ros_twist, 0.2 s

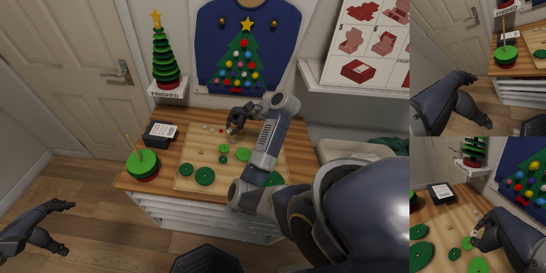R 488 -296 155, -1 39 -92, 100 3 0, 8, tips 16 29 124, 16 60 126, 7 44 66, -10 42 59, -21 41 53. L 332 271 167, 0 -26 -97, -100 0 0, 96, tips 15 12 123, 21 -106 124, 4 -106 125, -13 -107 122, -28 -104 102. Base. Head -22 50. Camera 104 -29 655, 60 -24 -77, -37 -93 0

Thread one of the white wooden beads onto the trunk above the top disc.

right_twist: {linear: {x: 0.022, y: 0.214, z: 0.081}, angular: {x: 0.00, y: -0.01, z: 0.05}}
right_gripper: {position: 0.000}
right_thumb: {thumb_x: 0.000, thumb_y: 0.000, thumb_z: 0.000}
right_index: {index_x: 0.000, index_y: 0.000, index_z: 0.000}
right_middle: {middle_x: 0.000, middle_y: 0.000, middle_z: -0.005}
right_ring: {ring_x: -0.005, ring_y: 0.003, ring_z: -0.004}
right_little: {little_x: 0.000, little_y: 0.000, little_z: 0.000}
left_twist: {linear: {x: 0.000, y: 0.000, z: 0.000}, angular: {x: 0.00, y: 0.00, z: 0.00}}
left_gripper: {position: 0.096}
left_thumb: {thumb_x: 0.000, thumb_y: 0.000, thumb_z: 0.000}
left_index: {index_x: 0.000, index_y: 0.000, index_z: 0.000}
left_middle: {middle_x: 0.000, middle_y: 0.000, middle_z: 0.000}
left_ring: {ring_x: 0.000, ring_y: 0.000, ring_z: 0.000}
left_little: {little_x: 0.000, little_y: 0.000, little_z: 0.000}
cmd_vel: {linear: {x: 0.000, y: 0.000}, angular: {z: 0.00}}
head: {pan: 0.00, tilt: 0.00}
